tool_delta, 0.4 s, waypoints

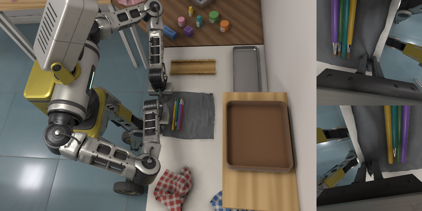R -204 1209 518, 0 100 0, 99 0 -10, 19. L -185 1209 667, 0 100 0, -99 0 10, 15. Base. Camera 1222, -15 88 46, 98 17 0

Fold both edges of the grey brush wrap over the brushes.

R500506501500500500492 L500495502500500500494
